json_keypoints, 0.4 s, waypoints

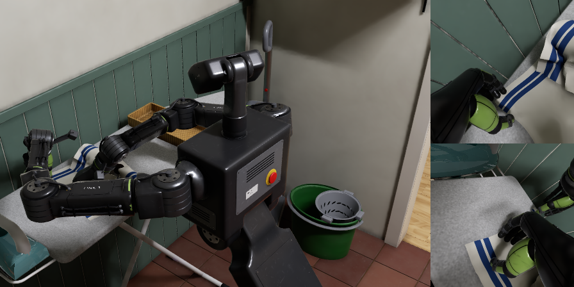R 420 222 907, -1 0 -100, 84 55 -1, 40, tips 15 19 124, 21 74 125, 4 74 125, -13 74 122, -27 77 109. L 622 236 922, 0 0 -100, -96 27 0, 40, tips 15 -19 124, 21 -74 125, 4 -75 125, -13 -75 122, -28 -77 109. Base. Camera -701 904 1947, 55 -63 -55, -75 -66 0
{"right": {"points": [421.9, 222.2, 1027.0, 395.0, 205.4, 907.4, 445.4, 238.4, 906.6], "thumb": [14.7, 18.9, 124.2], "index": [21.1, 74.2, 125.2], "middle": [3.6, 74.1, 125.4], "ring": [-12.6, 74.5, 121.7], "little": [-27.4, 77.0, 109.0]}, "left": {"points": [622.3, 236.1, 1042.2, 593.1, 243.8, 922.3, 650.9, 227.3, 922.2], "thumb": [14.9, -19.3, 124.5], "index": [21.1, -74.3, 125.1], "middle": [4.0, -74.5, 125.4], "ring": [-12.8, -74.8, 121.6], "little": [-27.5, -76.6, 109.3]}, "base": [0.0, 0.0, 0.000]}

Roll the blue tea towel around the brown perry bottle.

{"right": {"points": [422.0, 222.5, 1012.6, 395.4, 206.1, 892.9, 445.5, 238.6, 892.2], "thumb": [14.8, 19.0, 124.2], "index": [21.1, 74.7, 125.1], "middle": [3.7, 74.1, 125.4], "ring": [-12.5, 74.0, 121.6], "little": [-27.6, 77.8, 109.1]}, "left": {"points": [621.2, 223.8, 1017.5, 591.2, 228.0, 897.5, 650.4, 218.4, 897.4], "thumb": [15.0, -19.1, 124.5], "index": [21.0, -73.7, 125.0], "middle": [4.1, -74.6, 125.4], "ring": [-12.7, -74.5, 121.5], "little": [-28.2, -75.9, 109.3]}, "base": [0.0, -0.1, -0.001]}
